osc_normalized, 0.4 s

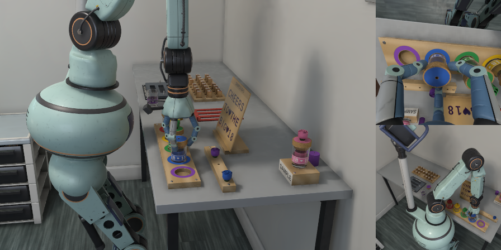R 207 -198 72, 1 0 -100, 42 91 0, 46, tips 0 -33 146, 24 16 145, -27 16 146. Base. Camera 37 -1360 594, 16 92 -37, 99 -17 1

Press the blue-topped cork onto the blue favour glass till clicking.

[0.000, 0.000, 0.000, 0.000, 0.000, 0.000, 0.09, 0.000, -0.037, 0.007, 0.062, 0.019, 0.015, -0.042, 0.025, 0.001, 0.000, 0.000, 0.000]
